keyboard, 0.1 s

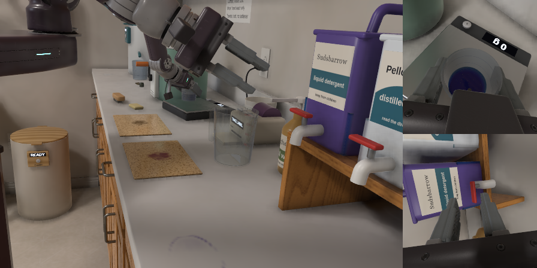R 89 82 591, 87 49 -1, -48 85 -22, 32. L -27 275 1456, 49 56 67, 81 0 -59, 68. Camera 369, 2 30 95, 100 -5 0

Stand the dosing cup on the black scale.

L> d3 f6 w3 x6
